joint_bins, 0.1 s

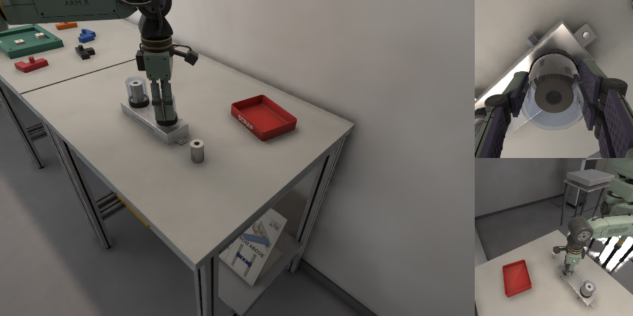R joints -80 112 92 85 -113 -89 -164, 682 323 932, 0 0 -100, -36 -93 0, 50. Torso joints 612. Base. Camera 534 -311 1326, 37 65 -66, 89 -46 5

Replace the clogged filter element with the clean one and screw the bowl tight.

128 128 128 128 128 128 128 139 128 128 128 128
